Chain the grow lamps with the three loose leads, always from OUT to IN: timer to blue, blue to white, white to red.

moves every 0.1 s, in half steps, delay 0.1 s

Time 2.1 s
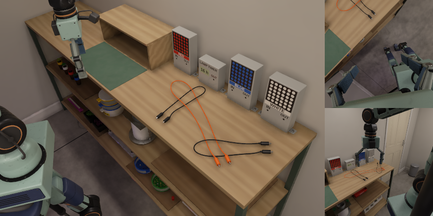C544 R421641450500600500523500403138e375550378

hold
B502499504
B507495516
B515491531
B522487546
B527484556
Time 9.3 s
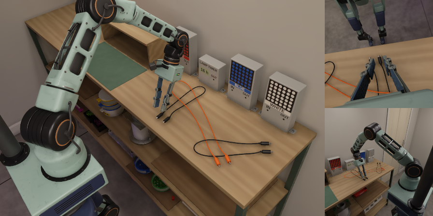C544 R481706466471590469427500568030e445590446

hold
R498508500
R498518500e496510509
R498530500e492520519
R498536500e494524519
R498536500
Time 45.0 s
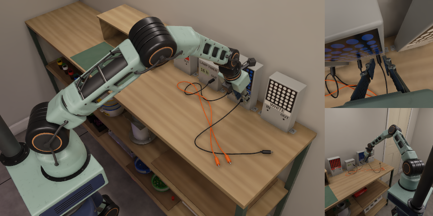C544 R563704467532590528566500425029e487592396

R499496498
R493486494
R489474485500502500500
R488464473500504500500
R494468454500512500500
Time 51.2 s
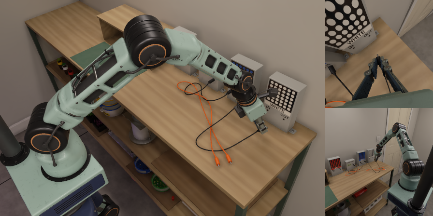C544 R574706429540591513533499406012e485587389

R502488554500464500500
R507492549502464500500
R516496539502468500500
R519498525502476500500
R515500516500484500500e519528482
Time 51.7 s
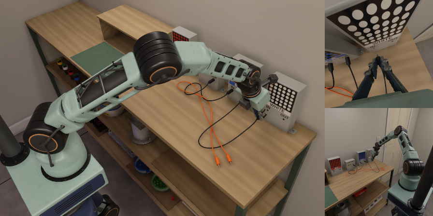C544 R576704443533591526563500422012e491595381

R506500508500492500500
hold
hold
hold
hold
R505500505
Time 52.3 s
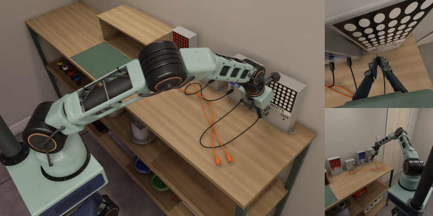C544 R577704444532591527565500424012e493597379

R508500510500498500500
R511500513
R512500511
R512500511502500499500
R510500511
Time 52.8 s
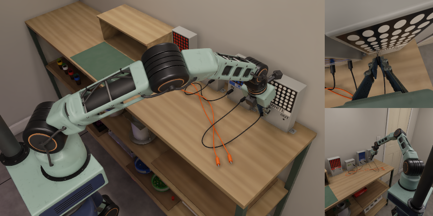C544 R580704447531591528566500425012e494600381

R512498511503500497500
R513496513503500495500
R515494514
R519494517
hold
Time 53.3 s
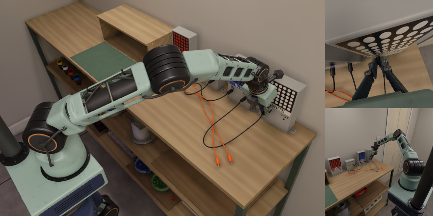C544 R581704448532591528566500425012e495602382

hold
R515494514506500493500
hold
R512494511503500495500
R507496506500500498500
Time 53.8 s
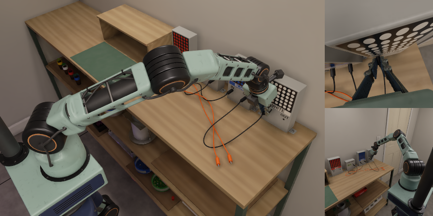C544 R581704448532590528566500425012e495602382

R501496502
R498498500500500500500
R498498500
hold
hold
R498498500500498500517
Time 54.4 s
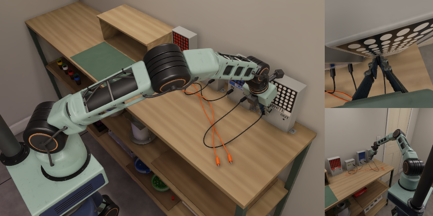C544 R581704448532591528566500425012e495601382

hold
hold
hold
hold
hold
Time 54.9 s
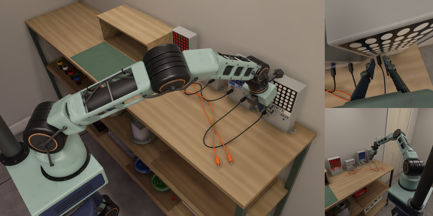C544 R581704448532591528566500425029e495601382

R497496497
R494486492
R487472487500504500500
R478462480500508500500
R472466479500514500500
R472480477500524500500
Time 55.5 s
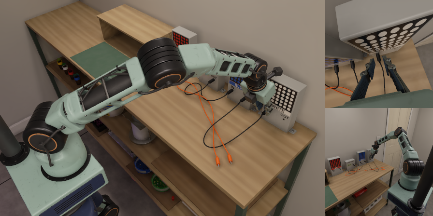C544 R577697444533590527563500422029e490592380

R472494477500532502500
R474500480500534502500
R474504478500536500500
R474504478500536500500
R474504478498536501500
